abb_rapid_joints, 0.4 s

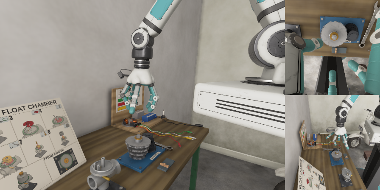R joints -29 16 128 0 36 151, 414 195 233, 0 0 -100, -53 -85 0, 70, tips 0 -43 146, 111 -36 131, 25 35 145, -25 35 145, -113 -37 129. Torso joints 855. Base. Camera -99 594 400, 77 -61 -18, -62 -79 4
MoveAbsJ [-28.7,16.1,128.3,-0.1,35.6,151.1], vmax, fine, tool0;
g_MoveTo 69.9;
Set_thumb [0.0,-42.8,145.7];
Set_index [111.4,-35.9,130.7];
Set_middle [25.5,34.9,145.5];
Set_ring [-25.2,34.6,145.2];
Set_little [-112.7,-37.0,129.2];
Set_torso [855.4];
Set_base [0.0,0.0,0.0];

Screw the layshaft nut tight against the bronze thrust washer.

Stop;
